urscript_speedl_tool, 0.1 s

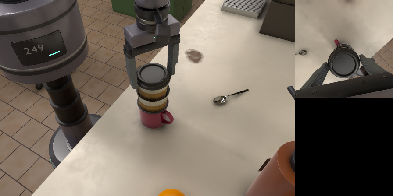R 1 405 435, 0 100 0, -90 0 -44, 94. Camera 582, -2 75 66, 100 3 0

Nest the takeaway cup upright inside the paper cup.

speedl(in_tool([0.002, 0.000, 0.066, 0.00, 0.00, 0.00]), a=5)
rq_move(46)
